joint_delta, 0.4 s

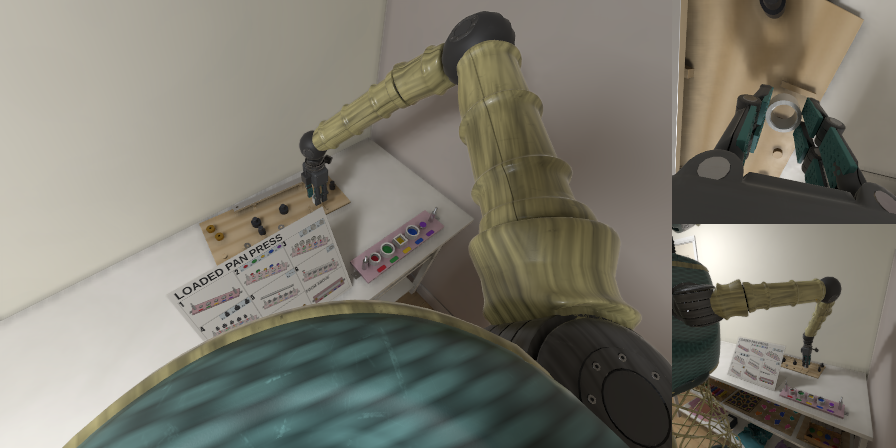R joints 102 28 39 89 -75 -45 -56, 793 -198 71, 1 0 -100, -96 -28 -1, 36. Torso joints 834. Base. Head -20 54. Camera 119 -26 852, 55 -20 -81, -34 -94 0

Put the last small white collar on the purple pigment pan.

R547591448594451521500492 B500500500 E500500
